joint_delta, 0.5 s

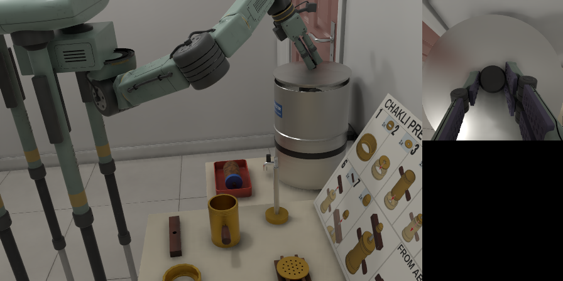R joints 46 109 -68 105 -89 86 53, 773 105 381, 49 9 -87, 19 -98 0, 32. Torso joints 601. Base. Camera 542 -1100 744, -6 89 -45, 100 2 -8

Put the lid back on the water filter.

R505491490515489490507469
